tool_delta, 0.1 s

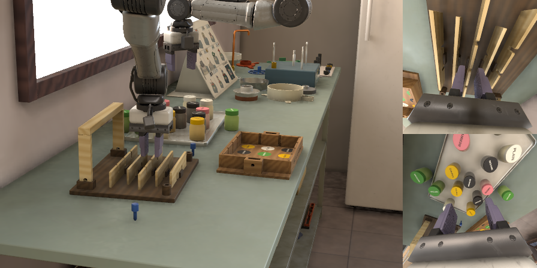R -55 340 2003, 0 100 0, 86 0 51, 59. L -111 467 1538, 0 100 0, -99 0 16, 22. Base. Camera 539, 0 27 96, 100 -2 0

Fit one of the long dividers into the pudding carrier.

R500500500 L500500502 B500500500
